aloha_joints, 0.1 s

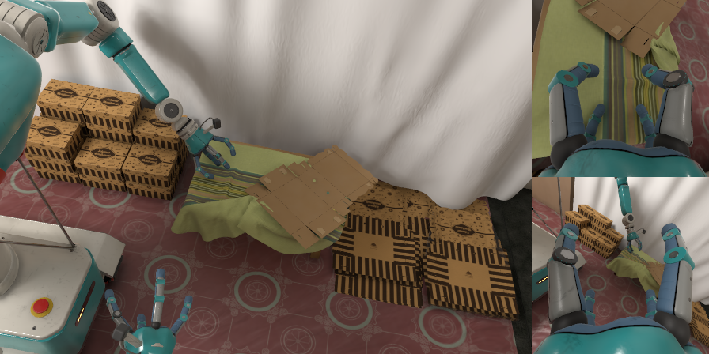R joints 43 23 -10 90 105 -88 32, 457 -71 446, -31 94 -15, 90 25 -35, 126, tips 0 -73 123, 72 0 123, 0 72 123, -72 0 123. L joints 15 66 -35 90 123 7 90, 479 454 231, 74 -21 -64, 42 -60 68, 75, tips 0 45 124, 45 0 123, 0 -43 123, -45 0 123. Torso joints 19. Camera 661 -401 1263, -4 63 -78, 99 15 7
[0.258, 1.161, -0.611, 1.577, 2.155, 0.124, 1.563, 0.60, 0.000, 0.045, 0.124, 0.045, 0.000, 0.123, 0.000, -0.043, 0.123, -0.045, 0.000, 0.123, 0.758, 0.401, -0.182, 1.563, 1.826, -1.544, 0.552, 1.00, 0.000, -0.073, 0.123, 0.072, 0.000, 0.123, 0.000, 0.072, 0.123, -0.072, 0.000, 0.123, 0.019]

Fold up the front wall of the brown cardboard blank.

[0.200, 1.114, -0.502, 1.542, 2.090, 0.043, 1.567, 0.61, 0.000, 0.045, 0.124, 0.045, 0.000, 0.123, 0.000, -0.045, 0.122, -0.045, 0.000, 0.123, 0.758, 0.401, -0.182, 1.563, 1.826, -1.543, 0.552, 1.00, 0.000, -0.073, 0.123, 0.072, 0.000, 0.123, 0.000, 0.072, 0.123, -0.072, 0.000, 0.123, 0.019]
